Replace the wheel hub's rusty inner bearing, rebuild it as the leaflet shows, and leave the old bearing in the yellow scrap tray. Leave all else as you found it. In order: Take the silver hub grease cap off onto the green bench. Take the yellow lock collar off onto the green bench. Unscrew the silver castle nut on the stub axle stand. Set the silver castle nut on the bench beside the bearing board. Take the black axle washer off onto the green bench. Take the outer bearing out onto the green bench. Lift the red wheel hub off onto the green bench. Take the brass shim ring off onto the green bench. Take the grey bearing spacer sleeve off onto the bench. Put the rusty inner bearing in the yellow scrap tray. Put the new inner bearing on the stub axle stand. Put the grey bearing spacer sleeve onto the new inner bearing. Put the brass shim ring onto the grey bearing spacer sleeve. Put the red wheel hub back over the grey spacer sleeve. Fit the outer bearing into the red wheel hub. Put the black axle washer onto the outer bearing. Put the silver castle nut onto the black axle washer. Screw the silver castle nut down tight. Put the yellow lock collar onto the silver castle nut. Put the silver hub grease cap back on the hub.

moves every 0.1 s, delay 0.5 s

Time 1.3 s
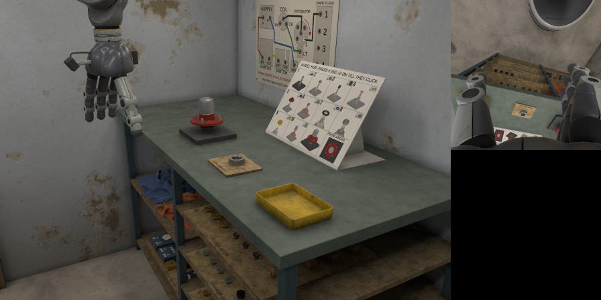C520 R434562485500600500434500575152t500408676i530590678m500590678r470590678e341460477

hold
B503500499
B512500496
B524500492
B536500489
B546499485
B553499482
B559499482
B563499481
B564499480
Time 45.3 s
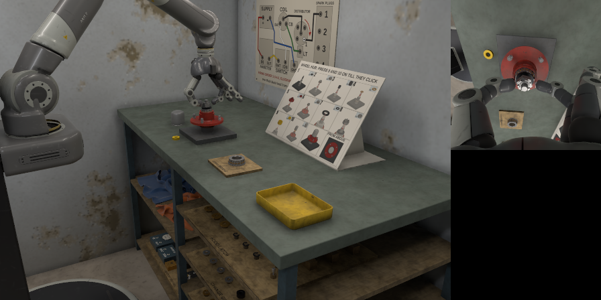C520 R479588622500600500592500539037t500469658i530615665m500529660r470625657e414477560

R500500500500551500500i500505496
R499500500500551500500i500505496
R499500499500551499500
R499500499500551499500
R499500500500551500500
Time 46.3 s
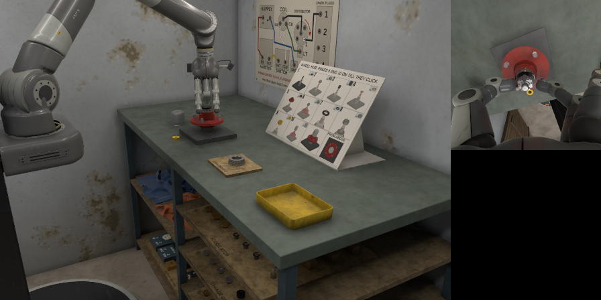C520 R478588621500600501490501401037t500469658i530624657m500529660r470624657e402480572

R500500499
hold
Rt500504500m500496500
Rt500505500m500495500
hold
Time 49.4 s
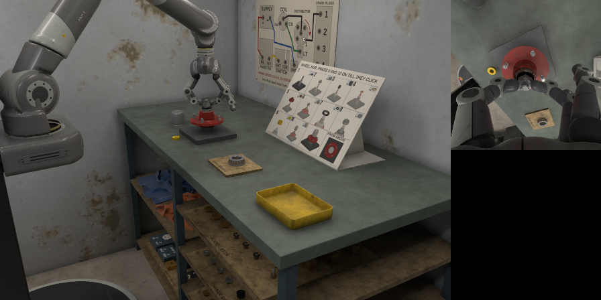C520 R479588622500600500598500522020t500475657i530598675m500519660r470595676e412477561

R499500501500448500500
R499500501500448500500
R499501501499448500500
R499500500499448500500
R499500500500448501500
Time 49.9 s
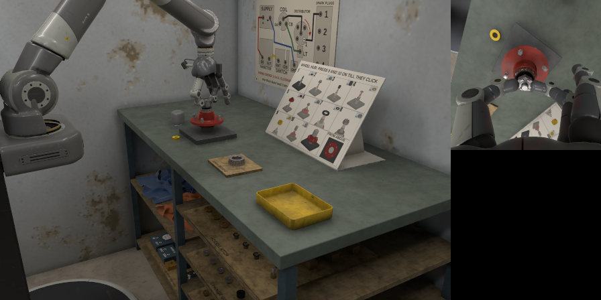C520 R479587622500600500534499594020t500475658i530598675m500519659r470595676e417477556

R499501500500448501500
R500501500500448500500
R500500499500451500500
R500500500500470500500
R500501500499490500500
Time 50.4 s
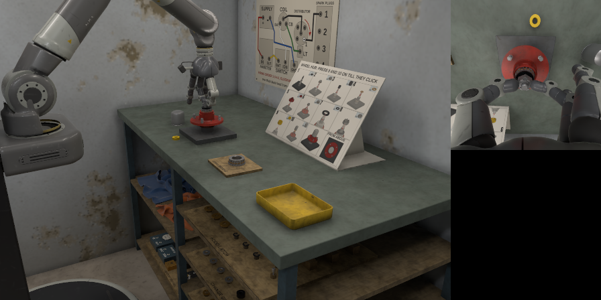C520 R478587622500600500439500579020t500475658i530598675m500519660r470595676e422478551

hold
R500501500500501500500
hold
hold
R500500500500502500500t500506497i500499500m500491495
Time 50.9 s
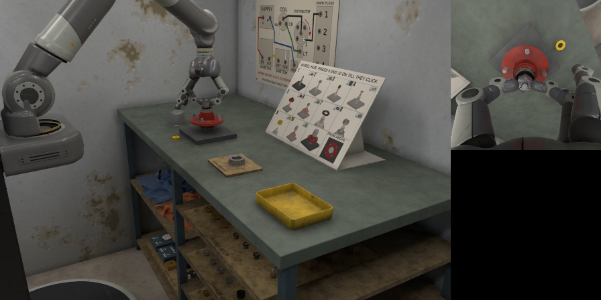C520 R478587622500600500403500523020t500475658i530598675m500519660r470595676e425479548

R500500500500503500500t500502499m500497499
R500501500500505500500t500499500i500501500m500501500
R500501500500510500500t500498500i500501500m500502500
R500500501499526500500t500497500m500503500
R500500501499543500500t500496500m500504500
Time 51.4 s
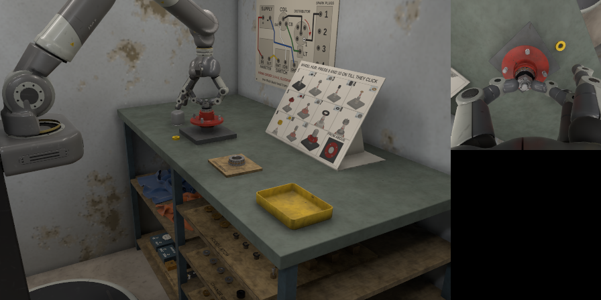C520 R478587622500600500403500525020t500475658i530597676m500519660r470595676e425479548

R500500501500551500500t500493500i500513492m500508500r500514493
R500500500500552500500t500493501i500515491r500517491
R501500500500551500500t500495500i500516490m500504500r500517490
R501500500500551499500t500501500i500514490r500516489
R501500500500551499500i500511491r500513490
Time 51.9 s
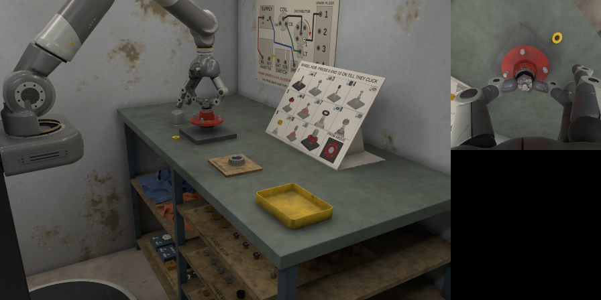C520 R478587622500600500420500561028t500472658i530598675m500523660r470595676e423479550

R501499500500551500500r500509493
R501500500500552500500i500505496r500505496
R501500499500551500500
R500499499500551500500
R500499499500551500500
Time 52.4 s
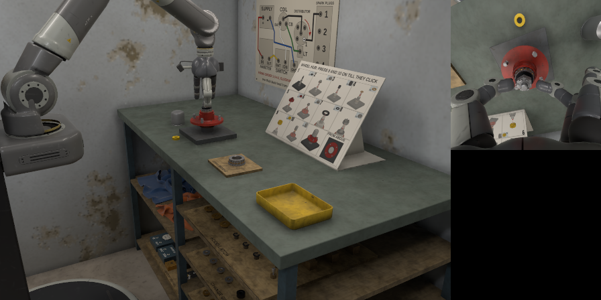C520 R478588622500600500507500600038t500467658i530620661m500529660r470620661e418478555

R500500499500551499500
R500500499500551499500
R500500500500551500500
R500500499500551500500
R500500499500551500500
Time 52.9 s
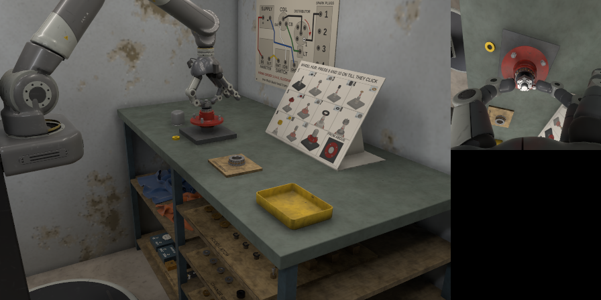C520 R479587622500600500587500549037t500469658i530624657m500529660r470624657e414477560

R499500499500552500500
R499500499500551499500
R499501500500551499500
R499500500500551500500
R500500500500551500500
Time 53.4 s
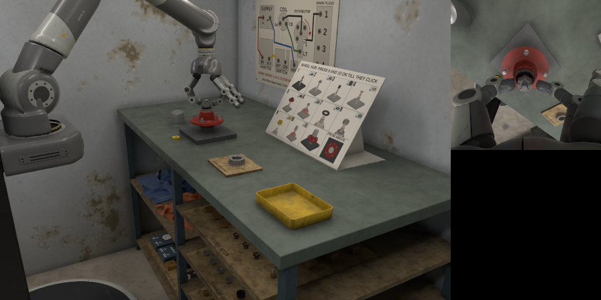C520 R479587621500600500588500453037t500469658i530625657m500529660r470624657e409478565

R500500500500551500500
R499500500500551500500
R499500500499551500500
R499500500499548500500
R500500500500529499500
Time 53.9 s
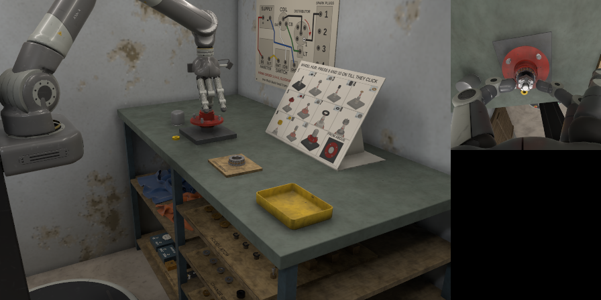C520 R479587621500600500509500400037t500469658i530625657m500529660r470624657e403479571

R500500499500509499500
hold
R500500500
Rt500504500m500496500
Rt500505500m500495500
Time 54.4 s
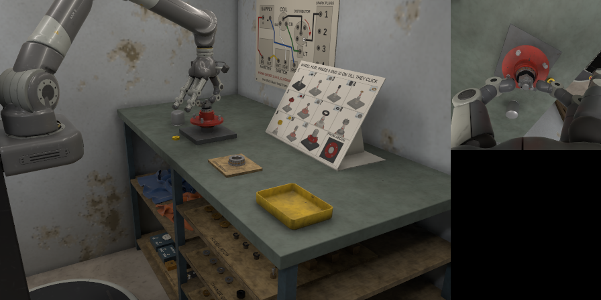C520 R478587621500600500433500426037t500469658i530625657m500529660r470624657e398482576

Rm500495500
Rt500503500m500495500
Rt500503500m500495500
Rt500503500m500495500
Rt500499500m500499500
Rt500501499i500498502m500496498r500499501
